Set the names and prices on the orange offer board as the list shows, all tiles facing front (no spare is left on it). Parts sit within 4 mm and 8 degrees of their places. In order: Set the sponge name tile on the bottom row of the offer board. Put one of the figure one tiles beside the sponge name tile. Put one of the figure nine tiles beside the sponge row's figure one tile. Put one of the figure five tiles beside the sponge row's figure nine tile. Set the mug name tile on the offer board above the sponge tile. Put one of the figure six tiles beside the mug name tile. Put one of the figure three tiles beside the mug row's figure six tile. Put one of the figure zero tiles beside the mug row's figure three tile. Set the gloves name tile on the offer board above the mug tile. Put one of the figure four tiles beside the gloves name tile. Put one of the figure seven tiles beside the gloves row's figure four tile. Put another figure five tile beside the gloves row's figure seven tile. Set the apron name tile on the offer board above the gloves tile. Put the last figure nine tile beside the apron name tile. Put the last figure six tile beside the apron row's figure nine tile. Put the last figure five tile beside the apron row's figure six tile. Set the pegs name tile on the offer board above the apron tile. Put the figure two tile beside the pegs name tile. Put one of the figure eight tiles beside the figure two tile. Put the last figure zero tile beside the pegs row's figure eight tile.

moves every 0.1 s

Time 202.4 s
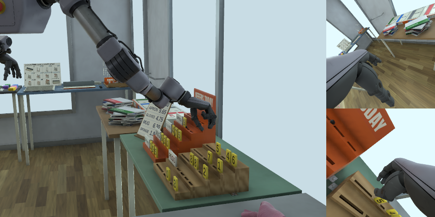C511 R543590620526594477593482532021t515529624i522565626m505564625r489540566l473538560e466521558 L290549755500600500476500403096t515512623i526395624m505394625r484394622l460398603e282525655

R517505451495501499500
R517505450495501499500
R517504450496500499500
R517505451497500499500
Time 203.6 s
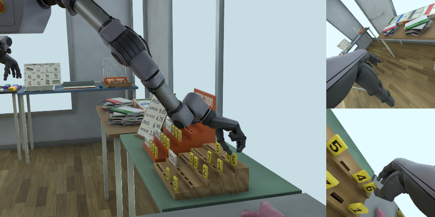C511 R562600565529590466593483532021t515529624i522565626m505564625r489540566l473538560e472507542 L291549755500600500476500403096t515512623i526395624m505394625r484394622l460398603e282525654

R500518499
R500513500
R500506501
R499502501
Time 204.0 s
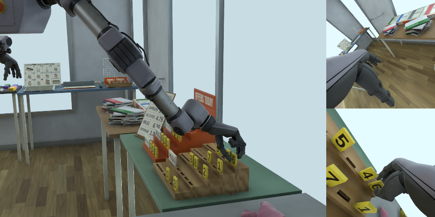C511 R562604565529590467593482533021t515529624i522565626m505564625r489540566l473538560e470513546 L290549755500600500476500403096t515512623i526395624m505394625r484394622l460398603e282525654

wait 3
Rt500502500i500496499m500497500
Rt500504500i499494499m500495500
Ri499495500
Rt500503500i500496500m500495500
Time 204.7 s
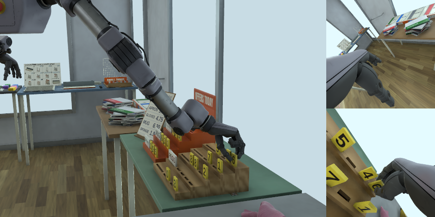C511 R562604565529590467593482532015t515531624i522561625m505561625r489540566l473538560e470513546 L290549755500600500476500403096t515512623i526395624m505394625r484394622l460398603e282525654

Rt500503500i500496500m500495500
Rt500503500i500495500m500495500
Rt500503500m500495500
R501499500t500503500i500496500m500495500
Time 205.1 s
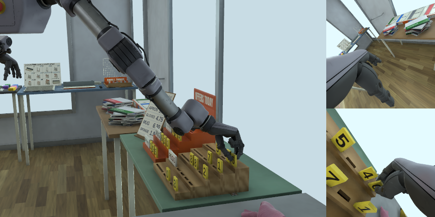C511 R562604565529590467593482532006t515535624i521556625m505555625r489540566l473538560e470513546 L290549755500600500476500403096t515512623i526395624m505394625r484394622l460398603e282525654

R501493500t500499500m500499500
R500486500t501516495i499492497m500493496r500500498l500500499
R501475500t504532485i499486493m500487491r500500497l500500497
R500467501t506542476i498481490m500482488
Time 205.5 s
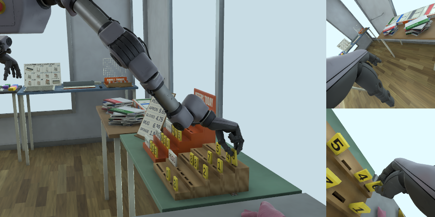C511 R562598565529590467593482532002t515536624i521553625m505553625r489540565l473538559e473506541 L290549755500600500476500403096t515512623i526395624m505394625r484394622l460398603e282525654

R498466506500500499500t506539477i498480490r500500497
R494469514501501498500t506539477i498478489m500481488r500500497l500500498
R489478527502501498500t506538478l500500498
R485487538502500497500r500500497l500500498
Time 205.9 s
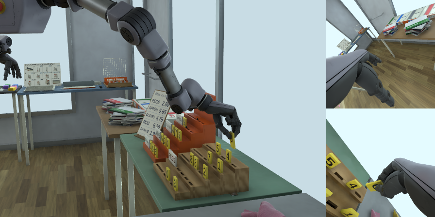C511 R560585572531589468593479532000t515538623i521554625m505553624r489540561l473538556e481489537 L291549755500600500476500403096t515512623i526395624m505394625r484394622l460398603e282525654

R481495546503500495500l500500498
R480500549504501493500
R480503550505501492500m500481489r500501497l500501498
R479503552506500492500
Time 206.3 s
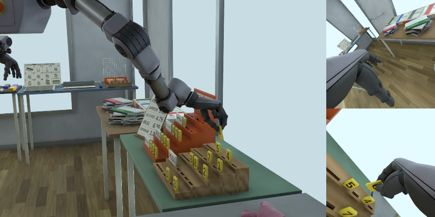C511 R551584593539588473590469529000t515538623i521554625m505553624r489540559l473538554e474504541 L290549755500600500476500403096t515512623i526395624m505394625r484394622l460398603e282525654

R480503551506500492500
R480503551506501491500m500481488r500501499l500501498
R479503551506501491500
R479503551506501492500
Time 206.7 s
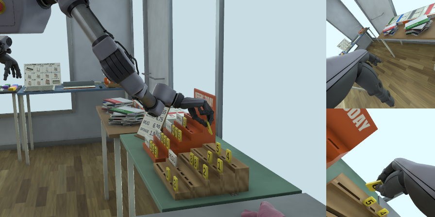C511 R543585613549585479586456525000t515538623i521554625m505553625r488542556l473539552e461523553 L290549755500600500476500403096t515512623i526395624m505394625r484394622l460398603e282525654

R480503551506500492500
R480503550506500492500
R480503550505500493500
R480502550504500495500
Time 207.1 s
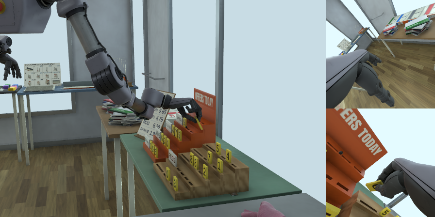C511 R534586639560579486580443520000t515538623i521554625m505553625r488542556l472539551e450535572 L290549755500600500476500403096t515512623i526395624m505394625r484394622l460398603e282525654

R481502549503500496500
R484503544502500497500
R487504535
R490506527501500500500
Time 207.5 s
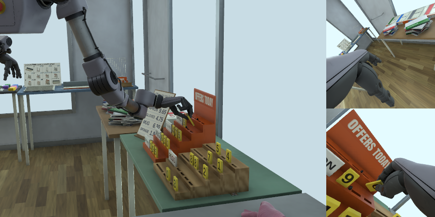C511 R526587658563577488577439518000t515538623i521554625m505553625r488542556l472539551e443538591 L290549755500600500476500403096t515512623i526395624m505394625r484394622l460398603e282525654

R494509515
R498510506
R499507501
hold
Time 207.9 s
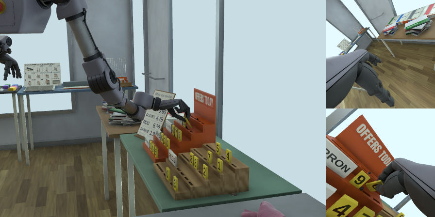C511 R525591663563577488577439517000t515538623i521554625m505553625r488542556l472539551e442537596 L290549755500600500476500403096t515512623i526395624m505394625r484394622l460398603e282525654

hold
hold
hold
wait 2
R498501497499496501500
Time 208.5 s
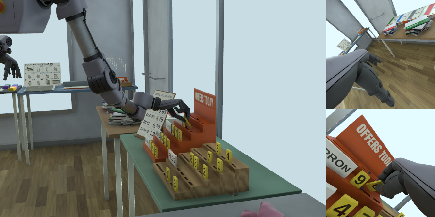C511 R524591663563577489577439518000t515538623i521554625m505553625r488542556l472539551e442537596 L290549755500600500476500403096t515512623i526395624m505394625r484394622l460398603e282525654

R495503495498493502500
R494505495
R494504497500498501500
R497503498500498504500
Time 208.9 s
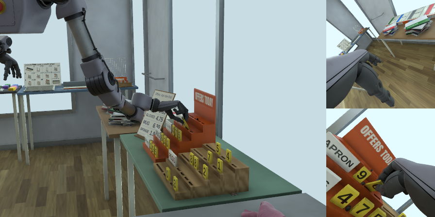C511 R522592661561579492578442524000t515538623i521554625m505553625r488542556l472539551e441538591 L290549755500600500476500403096t515512623i526395624m505394625r484394622l460398603e282525654

R502501498498498508500
R506499500495499513500
R507500502492498516500
R508501505490498515500
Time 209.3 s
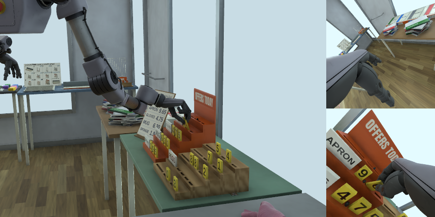C511 R524593661545588486587461531000t515538623i521554625m505553625r488542556l472539551e444537590 L291549755500600500476500403096t515512623i526395624m505394625r484394622l460398603e282525654

R508503507487498514500
R508506507486499514500
R508507506487499513500
R504505504492500507500
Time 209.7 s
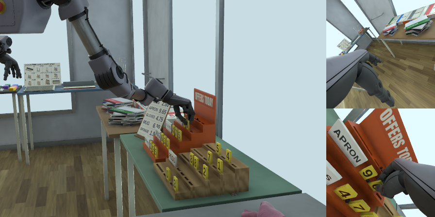C511 R527595664528591470591484538000t515538623i521554625m505553625r488542556l472539551e448534601 L291549755500600500476500403096t515512623i526395624m505394625r484394622l460398603e282525654

R501501502497500502500
R500500500
hold
Rt504529486i499482492m500485492r500501500l500501500
Rt501511497i499494498m500495498
R500499500t500499500i500501500m500501500r500499500l500499500
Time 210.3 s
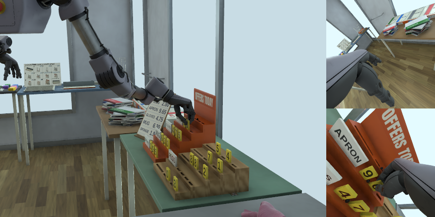C511 R527595664527591468592486538001t515538623i521554625m505553625r488543556l472540551e449533603 L291549755500600500476500403096t515512623i526395624m505394625r484394622l460398603e282525654

Rr500499500l500499500
Rt500500499
Rt500500499i500501499m500501499
Rt500498500i500503500m500503500
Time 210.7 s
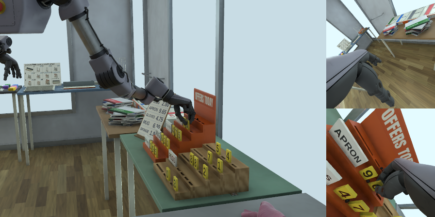C511 R527595664527591468591486538005t515535624i521556625m505555625r488542556l473539551e449533603 L290549755500600500476500403096t515512623i526395624m505394625r484394622l460398603e282525654

R500499500t500494500i501508500m500509500r500499503l500499502
R500497500t500492500i501509500m500509500r500499505l500499505
R500492499t500495501i501506500r500499505l500499506
R501487499t500499501r500499506l500500506
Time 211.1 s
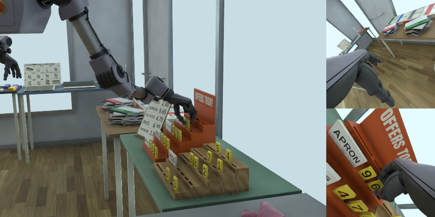C511 R527593663527591468591486538021t515528624i522564625m505564625r489541561l473538555e449533602 L290549755500600500476500403096t515512623i526395624m505394625r484394622l460398603e282525654

R501482498m500501501r500499505l500500504
R502481495
R506488485501500500500r500500502
R511496474
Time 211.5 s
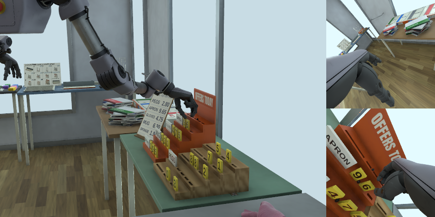C511 R528586660527591469591485538020t515529624i522565625m505565626r489540565l473538559e451534596 L290549755500600500476500403096t515512623i526395624m505394625r484394622l460398603e282525654

R515503464503501501500
R518506457505502501500
R519507452507502501500
R519507451508501502500
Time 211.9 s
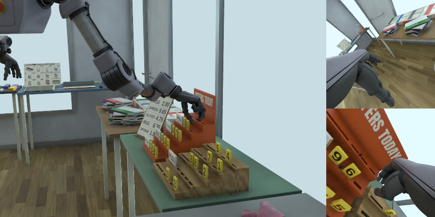C511 R535588642526593475592484535020t515529624i522565625m505565626r489540566l473538559e459531577 L290549755500600500476500403096t515512623i526395624m505394625r484394622l460398603e282525655

R519507452509502502500
R520507450510502502500
R520507451509502501500
R520507452508502501500
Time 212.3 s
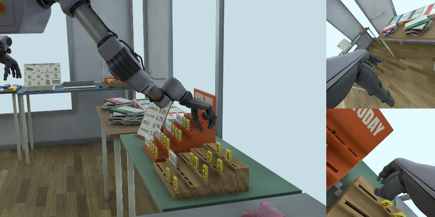C511 R544592621523597488594482530020t515529624i522565625m505565626r489540566l473538559e468519556 L291549755500600500476500403096t515512623i526395624m505394625r484394622l460398603e282525655

R518507455507501501500
R517507458505501501500
R514508466
R510510475
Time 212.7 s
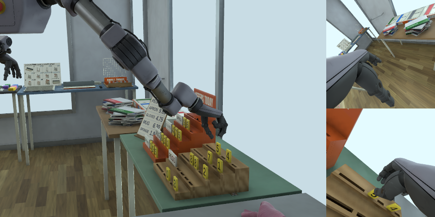C511 R551595603521598495594481527020t515529624i522565625m505565626r489540566l473538559e473510546 L291549755500600500476500403096t515512623i526395624m505394625r484394622l460398603e282525654

R506516486
R502521494
R500519499
R499513500
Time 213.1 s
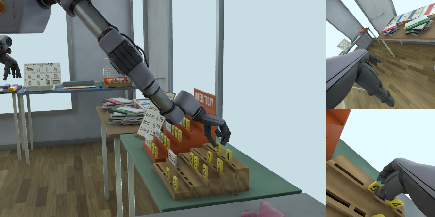C511 R553602600521598495594481527020t515529624i522565625m505565626r489540566l473538559e469515550 L290549755500600500476500403096t515512623i526395624m505394625r484394622l460398603e282525654

R500506500
hold
hold
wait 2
Rt500504500i500497500m500496500
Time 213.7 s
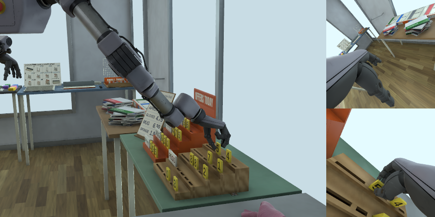C511 R553604600521598495594481527020t515529624i522565625m505565626r489540566l473538559e468517551 L290549755500600500476500403096t515512623i526395624m505394625r484394622l460398603e282525654

R499500501t500505500i500496500m500494500
Rt500505500i500496500
Rt500505500i500495500m500494500
Rt500505500i500495500m500494500
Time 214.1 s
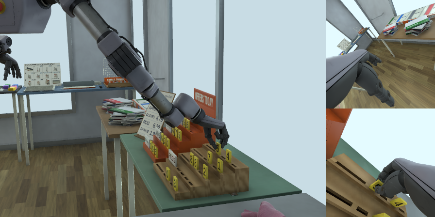C511 R553604600521598495594481527008t515535625i522560625m505558626r489540566l473538559e468517551 L290549755500600500476500403096t515512623i526395624m505394625r484394622l460398603e282525654

Rt500505500i500495500m500494500
Rt500501500i500495500
R500499500i500495500m500499499
R500494500t501509497i500496499m500494497
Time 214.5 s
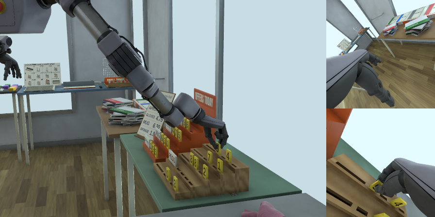C511 R553604600521598495594481527005t515535625i521555626m505555626r489540566l473538559e468517551 L290549755500600500476500403096t515512623i526395624m505394625r484394622l460398603e282525654

R500487500t503527489i499490495m500487493r500501498l500500498
R499480504501500500500t505541478i499483491m500481489r500500497
R495476511501500499500t507544474i498480489m500479487l500500497
R489479522502500497500t506542475i498479489r500500497
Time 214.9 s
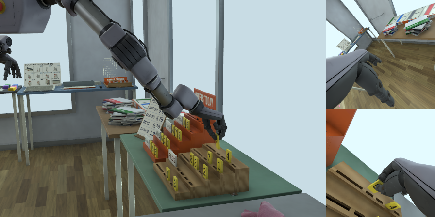C511 R552596602522597496594480527000t515539624i521555625m505554625r489540563l473538557e472510546 L291549755500600500476500403096t515512623i526395624m505394625r484394622l460398603e282525654

R484487531504501495500r500500497l500500498
R479492537506501491500l500500498
R478494539508501488500r500500497l500500498
R478495539509501487500
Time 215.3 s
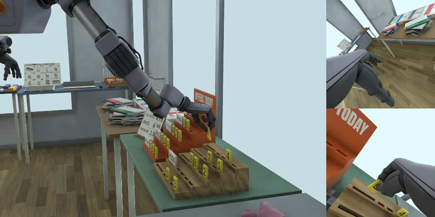C511 R543591620537593505590463522000t515539624i521555625m505554625r489540560l473538554e466517548 L290549755500600500476500403096t515512623i526395624m505394625r484394622l460398603e282525654

R479496540510501486500r500501497l500501498
R479496539510501487500
R478496540509501488500
R479496539507501489500r500501498l500501498
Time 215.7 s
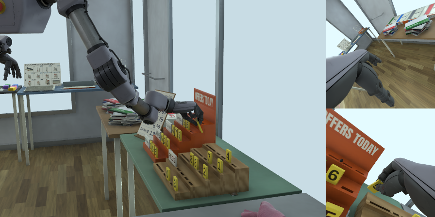C511 R534588638554583516582444514000t515539624i521555625m505554625r488541557l473539553e455529558 L290549755500600500476500403096t515512623i526395624m505394625r484394622l460398603e282525654

R481496536505501492500
R485498530503500496500
R489501524
R494506514
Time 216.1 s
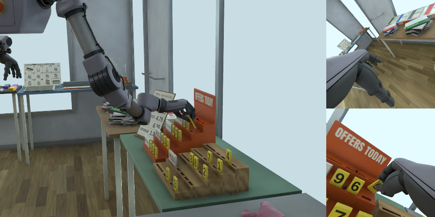C511 R528588650559579519578439511000t515539624i521555625m505554625r488542556l472540551e448535569 L290549755500600500476500403096t515512623i526395624m505394625r484394622l460398603e282525654

R497509506
R499507500
hold
hold
hold
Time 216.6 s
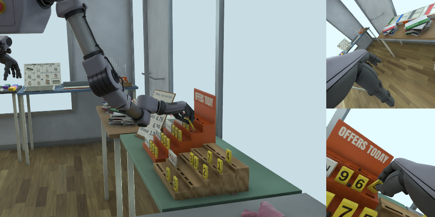C511 R527590650559579519578439512000t515539624i521555625m505554625r488542556l472540551e447536572 L290549755500600500476500403096t515512623i526395624m505394625r484394622l460398603e282525654

hold
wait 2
R497501499498497499500
R493503497497495498500t508540476i498478489r500501500l500501500
R492505496498497499500
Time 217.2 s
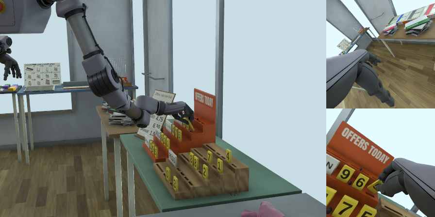C511 R526591650559578519577438516000t515539624i521555625m505554625r488542556l472540551e447535570 L290549755500600500476500403096t515512623i526395624m505394625r484394622l460398603e282525654

R494505497499499501500
R498503498499499504500
R502501498498499508500
R506499500495498513500
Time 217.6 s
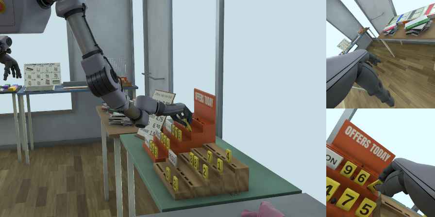C511 R525592649554582518580443519000t515539624i521555625m505554625r488543556l472540551e447535568 L290549755500600500476500403096t515512623i526395624m505394625r484394622l460398603e282525654

R508499502492497515500
R509500505490498515500
R508502507488499514500
R508504508486499514500
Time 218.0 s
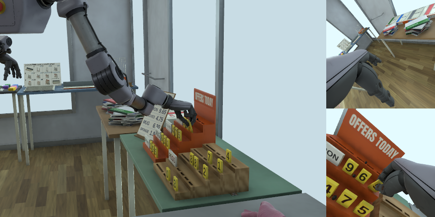C511 R528593650534594507590466528000t516539624i521555625m505554625r488543556l472540551e452533571 L290549755500600500476500403096t515512623i526395624m505394625r484394622l460398603e282525654

R508506508487499513500
R504505505492499508500
hold
R500500500
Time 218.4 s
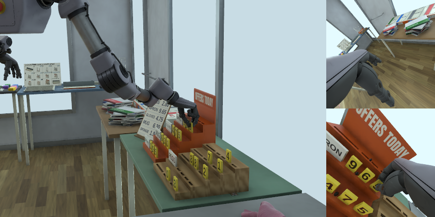C511 R529595652521598495593481533000t515539624i521555625m505554625r488543556l472540551e455533578 L291549755500600500476500403096t515512623i526395624m505394625r484394622l460398603e282525654

hold
Rt504532484i499483492m500484491
Rt501512496i500494498m500494498
R500499500t500499500i500501500m500501500
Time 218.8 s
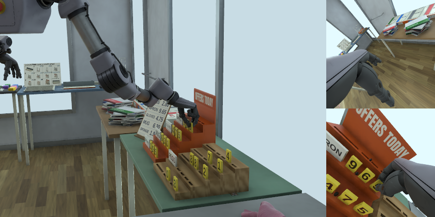C511 R529595652521598495593481533001t515539624i521555625m505554626r488543556l472540551e455533578 L290549755500600500476500403096t515512623i526395624m505394625r484394622l460398603e282525654

hold
Ri500501500
Rt500500499i500501500m500501500
R500499500t500498500i500503500m500503500
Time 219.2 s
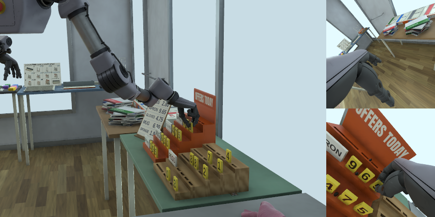C511 R529595652522598495593481533005t515536624i521557625m505556626r488543556l472540551e455533578 L290549755500600500476500403096t515512623i526395624m505394625r484394622l460398603e282525654

Rt500494499i501507499m500508499r500499503l500499502
R500498500t500492500i501508500m500509499r500499505l501498505
R500492500t500494500i500505500m500506499r500499505l501497506
R500486499m500502500r500499506l500498506
